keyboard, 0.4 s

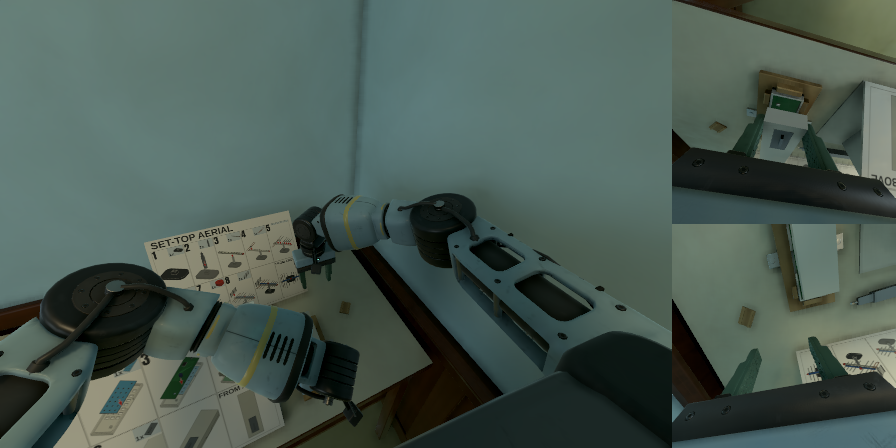R -60 525 467, 1 100 1, -92 1 -39, 66. L -41 586 251, -19 90 40, -91 -1 -41, 51. Base. Camera 667, 0 56 83, 100 0 0

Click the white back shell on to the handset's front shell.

L> a3 f17 w6 e1 x10
